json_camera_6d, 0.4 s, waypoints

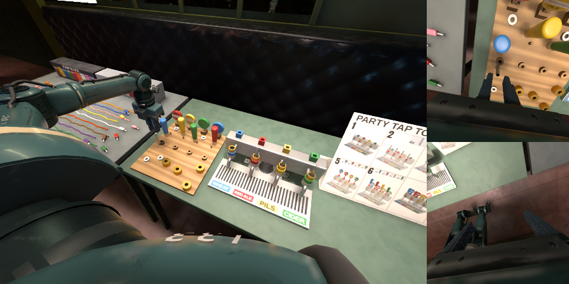R 460 168 118, 0 71 71, 85 37 -37, 110. L -250 -58 724, 0 71 71, 90 30 -30, 23. Base. Head 32 45. Camera 586, 0 -71 -71
{"right": {"position": [0.460, 0.168, 0.118], "rotation": [0.523, -0.603, 0.602, 0.852, 0.370, -0.370], "gripper": 0.110}, "left": {"position": [-0.250, -0.058, 0.724], "rotation": [0.428, -0.639, 0.639, 0.904, 0.304, -0.302], "gripper": 0.023}, "base": [0.000, 0.000, 0.000], "head": [0.551, 0.786]}

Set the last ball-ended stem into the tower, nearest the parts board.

{"right": {"position": [0.460, 0.168, 0.118], "rotation": [0.523, -0.603, 0.602, 0.852, 0.370, -0.370], "gripper": 0.110}, "left": {"position": [-0.250, -0.026, 0.755], "rotation": [0.427, -0.638, 0.640, 0.904, 0.305, -0.300], "gripper": 0.023}, "base": [0.000, 0.000, 0.000], "head": [0.550, 0.786]}
